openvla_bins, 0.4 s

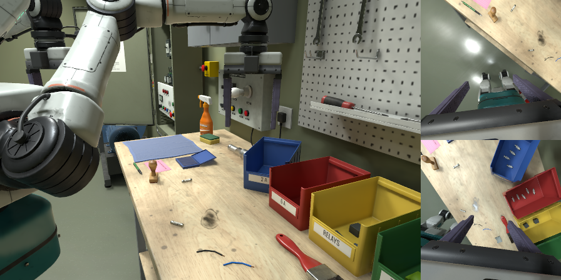R 99 -43 689, 0 96 28, 98 6 -21, 99. L -372 -59 704, 2 96 29, 93 9 -36, 128. Camera 442, -1 -96 -29

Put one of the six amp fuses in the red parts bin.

106 152 198 124 92 120 169 64 121 153 128 128 128 255
